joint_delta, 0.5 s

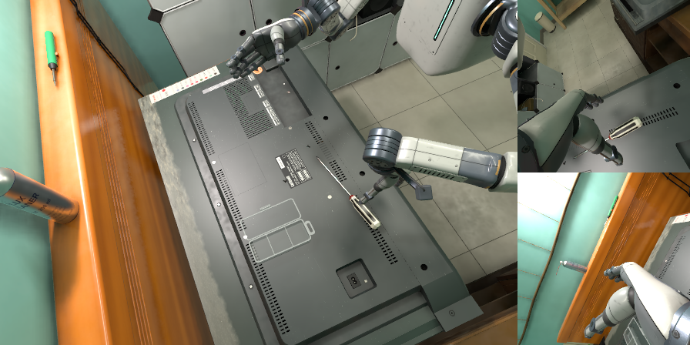R joints 26 14 -28 129 -4 -62 131, 514 -18 421, 62 78 12, 78 -58 -25, 96, tips 15 -12 123, 21 106 124, 4 106 125, -13 107 122, -28 104 102. L joints 74 68 -80 111 -85 99 55, 343 282 183, 32 10 -94, 93 17 33, 96, tips 15 12 123, 21 -106 124, 4 -106 125, -13 -107 122, -28 -104 102. Torso joints 548. Camera 620 459 917, -3 -43 -90, -92 37 -15

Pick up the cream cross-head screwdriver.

R505499501501503495499500 L531487472497499501505500 T498
